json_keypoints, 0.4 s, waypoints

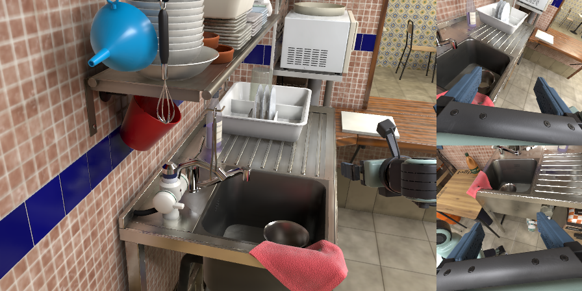R 264 -88 505, 27 78 -57, 93 -35 -5, 94. L 141 414 508, 79 -46 -40, -46 -88 9, 94. Camera -344 1095 917, 77 -47 -43, -51 -86 3
{"right": {"points": [232.6, -181.2, 573.2, 211.2, -67.8, 507.4, 317.7, -108.0, 502.2]}, "left": {"points": [45.5, 468.4, 555.8, 114.4, 363.3, 512.8, 167.2, 463.8, 502.8]}}

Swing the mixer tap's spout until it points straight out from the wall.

{"left": {"points": [53.7, 470.3, 545.3, 132.6, 373.9, 507.6, 175.1, 465.1, 498.8]}}
